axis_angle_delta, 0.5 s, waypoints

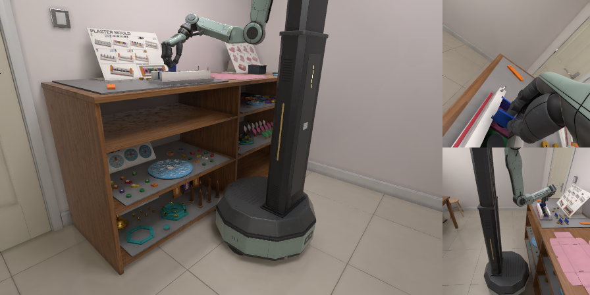R 442 315 983, 1 14 -99, 9 99 14, 0, tips 20 46 148, 31 65 150, 8 65 150, -13 52 67. Base. Camera -679 1173 1045, 62 -70 -35, -74 -67 2

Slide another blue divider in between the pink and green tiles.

position: 0.2 0.2 -0.2; rotation: 0.00 0.01 1.00 3.7; gripper: 0.0; thumb: -0.2 0.8 -0.3; index: -0.1 -0.4 -0.2; middle: -0.1 -0.4 -0.3; ring: 0.0 0.0 0.0
